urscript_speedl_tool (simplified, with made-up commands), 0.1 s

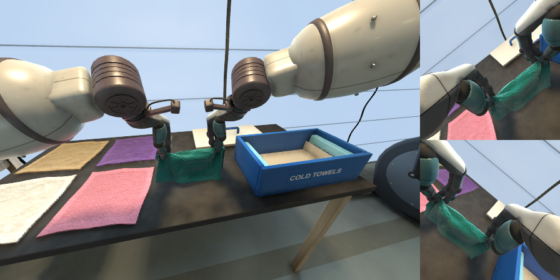R 26 263 433, 1 100 0, -37 0 93, 0, tips 23 52 151, 31 71 154, 7 68 152. L -155 262 391, 0 100 0, 7 0 -100, 1, tips 22 -50 151, 31 -72 154, 6 -71 153. Base. Head -11 29. Camera 408, 0 48 88, 100 0 0

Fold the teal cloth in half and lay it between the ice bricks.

right: speedl(in_tool([-0.003, -0.002, -0.123, 0.01, 0.00, 0.08]), a=5)
right: rq_move(255)
right: set_thumb([0.000, 0.000, 0.000])
right: set_index([0.000, 0.000, 0.000])
right: set_middle([0.000, 0.000, 0.000])
left: speedl(in_tool([0.007, 0.008, -0.125, 0.00, 0.00, 0.00]), a=5)
left: rq_move(254)
left: set_thumb([0.000, 0.000, 0.000])
left: set_index([0.000, 0.000, 0.000])
left: set_middle([0.000, 0.000, 0.000])
set_base([0.000, 0.000, 0.00])
set_head([0.00, 0.00])
